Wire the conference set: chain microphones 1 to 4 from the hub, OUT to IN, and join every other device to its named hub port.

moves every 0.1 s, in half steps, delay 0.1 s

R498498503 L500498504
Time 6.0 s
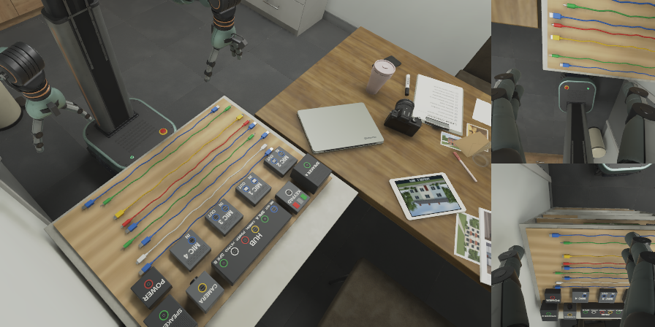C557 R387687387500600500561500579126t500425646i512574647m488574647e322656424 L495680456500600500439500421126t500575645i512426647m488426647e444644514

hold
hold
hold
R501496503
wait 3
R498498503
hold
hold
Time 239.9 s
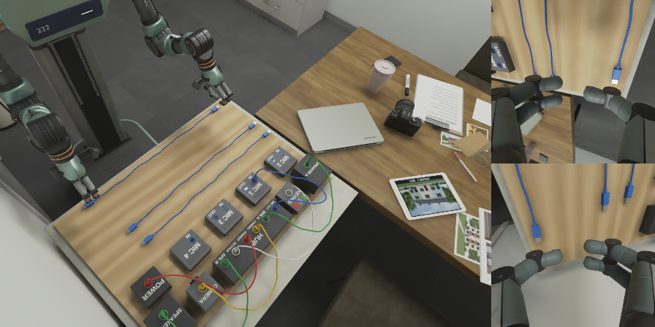C557 R397727358512596475570474433023t500479630i512520631m488520631e342707424 L492726459527596489433527569024t500521629i512480631m488480631e432708520

R464580535521498530500 L469582559529492525500
R477564525519498526500 L479568540525492523500
R483554515518498522500 L485558527519494521500
R492530506510498512500 L493532513510496512500
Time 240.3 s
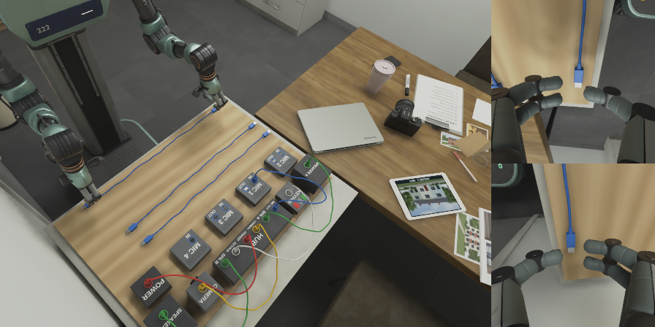C557 R392740364495599488574495433023t500479630i512520631m488520631e343707426 L487740469513599506427505569024t500521629i512480631m488480631e430708522

L496512504
hold
L499496501500500500500
hold
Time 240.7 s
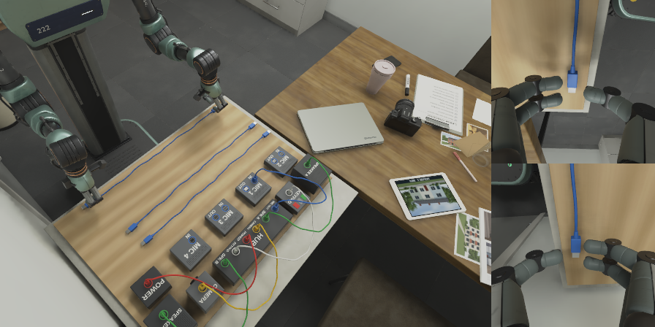C557 R391743364491599491574500433023t500479630i512520631m488520631e344707425 L486743470509599509427500568024t500521629i512480631m488480631e431708522

R500502500 L500502500
R503520494500506500500 L500522497
R503538491499510499500 L500542497500498500500
R500540492499508499500 L501542499
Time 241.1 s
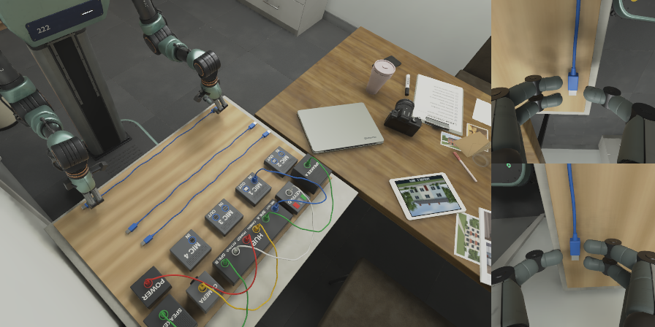C557 R392747363491599491572500430023t500479630i512520631m488520631e343707425 L486747469508599509426500567024t500521629i512480631m488480631e430708521

R498528496t500503500i500497500m500497500 L500530500t500497500i500503500m500503500
R500516500t500504498i500497499m500497499 L499516501t500497499i500503499m500503499
R499510501t500504500i500497500m500497500 L499510501t500497500i500503500m500503500
R499506501t500504500i500495500m500495500 L499504501t500496500i500505500m500505500
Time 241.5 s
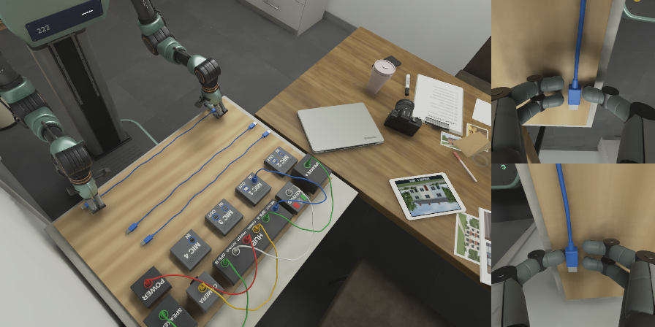C557 R392752363491599491571500429018t500483629i512518630m488517630e343707425 L487752469508599510426500567019t500518629i512483630m488483630e429708521

L499502501t500497501
Rt500503500i500495500m500495500 Lt500497500i500504500m500505500
Rt500498500i500495500m500500499 Lt500502500i500504500m500505500
Ri500495500m500501500 Li500504501m500499500
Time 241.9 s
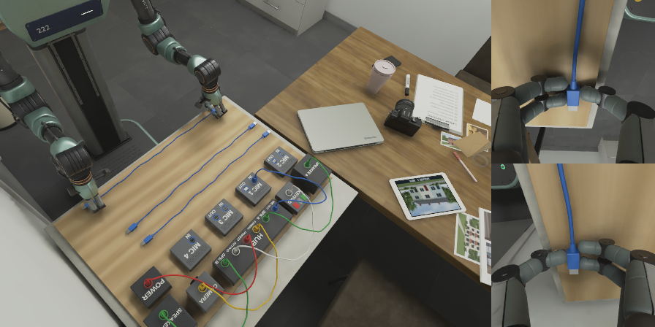C557 R392752363491599491571500429011t500484630i512512630m488514631e343707425 L487752469508599509426500567012t500516629i512487630m488487631e429708521

Ri500495500 Li500504501m500499500
Ri500495500 Li500504501
Ri500495500 Li500504501
Rt500503499i500499499m500498499 Li500504501
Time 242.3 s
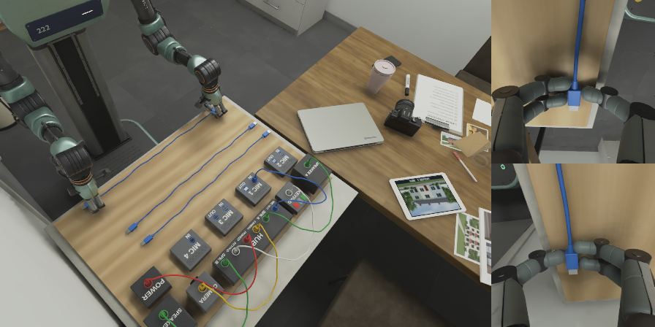C557 R392752363491599491571499429012t500482630i512508631m488515631e343707425 L487752469509599509426500567013t500518629i512490630m488486631e429708521

Rt500508496i500496497m500494497 Li500505500
Rt500513493i500493495m500491495 Li500505500
Rt500513493i500490494m500490495 Lt500494498i500503498m500504498
Lt500489495i500505496m500508496
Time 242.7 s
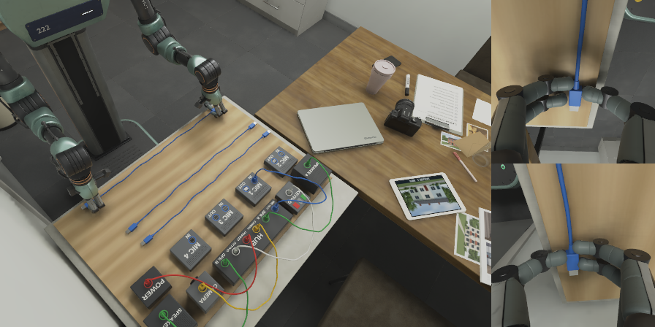C557 R392752363491599491571500429007t500485629i512508630m488512629e342707425 L487752469508599509426500567011t500518629i512493630m488487630e429708521

Rt500511495i500491496m500492497 Lt500486493i500508495m500510495
Rt500509496i500493497m500494498 Li500509495m500510495
Rm500493497 Lt500488493i500510495
Rt500509495i500492496
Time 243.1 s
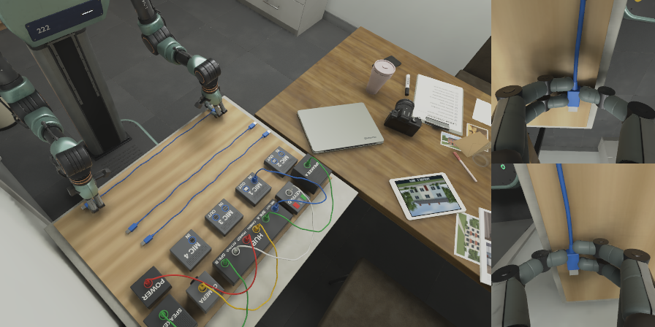C557 R392752363491599491571500429007t500486629i512508630m488513630e342707425 L487753469508599509426500567007t500515629i512492629m488488630e429708521

hold
R499496501 L499496501
R500476503500502500500 L497478500
R502454504500506497500 L496452496497498497500
R507432504494518489500 L497426489488486489500
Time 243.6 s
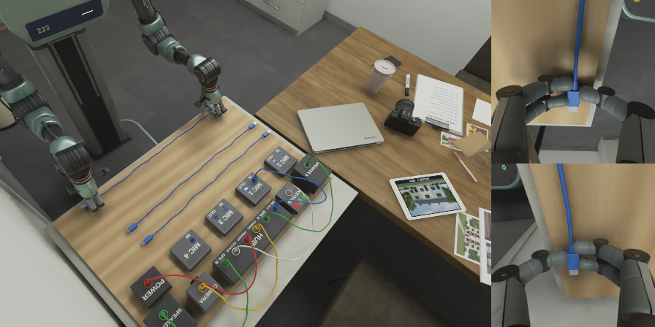C557 R392748363492599491570499428007t500486629i512508631m488513630e343707425 L486748469509599509426501567007t500515629i512493630m488488630e429708521

R510424504487530479500 L497414483480470481500
R517416502481544468500 L499408475468458476500
R520418499480550462500 L503410467461452474500
R527422492482552458500 L509414459455450477500
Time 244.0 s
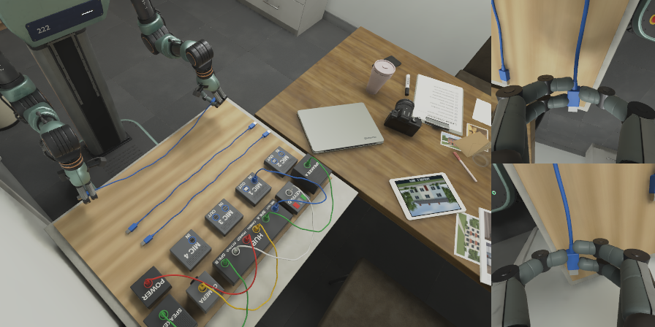C557 R395734363505598482550482415007t500486629i512508631m488513630e343707427 L487733464521598496415520548007t500515629i512493630m488488630e428709522

R532424486484552455500 L515416451451450482500
R536426479487550455500 L524420443450452486500
R542422473489550451500 L529418434447452489500
R550422464491548451500 L536418427445456492500
